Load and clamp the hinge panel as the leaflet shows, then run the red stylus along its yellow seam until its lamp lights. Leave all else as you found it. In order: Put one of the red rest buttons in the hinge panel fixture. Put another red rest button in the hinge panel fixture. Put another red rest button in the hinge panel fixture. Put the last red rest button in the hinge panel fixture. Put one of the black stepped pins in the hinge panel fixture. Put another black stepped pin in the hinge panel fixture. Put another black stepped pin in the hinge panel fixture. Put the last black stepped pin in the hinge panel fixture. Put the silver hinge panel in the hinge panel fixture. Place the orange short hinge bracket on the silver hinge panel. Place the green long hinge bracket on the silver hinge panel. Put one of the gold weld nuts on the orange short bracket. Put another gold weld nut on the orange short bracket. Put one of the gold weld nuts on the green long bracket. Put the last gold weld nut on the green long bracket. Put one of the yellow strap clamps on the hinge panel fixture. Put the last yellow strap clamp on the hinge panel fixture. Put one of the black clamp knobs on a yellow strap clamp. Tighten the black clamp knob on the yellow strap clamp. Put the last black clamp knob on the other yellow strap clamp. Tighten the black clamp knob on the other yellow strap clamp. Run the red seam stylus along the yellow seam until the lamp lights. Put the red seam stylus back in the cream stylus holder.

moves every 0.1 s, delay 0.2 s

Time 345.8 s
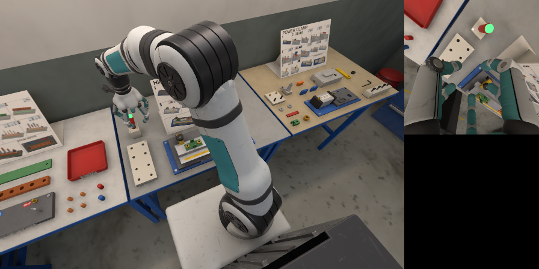C555 R429644374500600500598500520069t500457647i541487647m525534646r475534647l459487647e498540311 E477555

hold
hold
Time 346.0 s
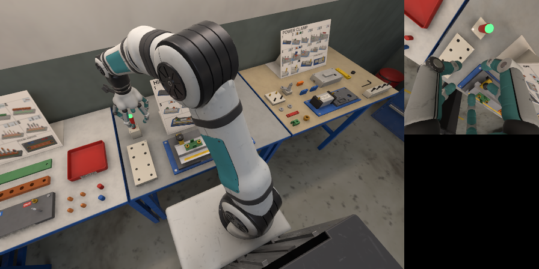C555 R429644374500600500598500520069t500457647i541487647m525534646r475534647l459487647e498540311 E477555

done
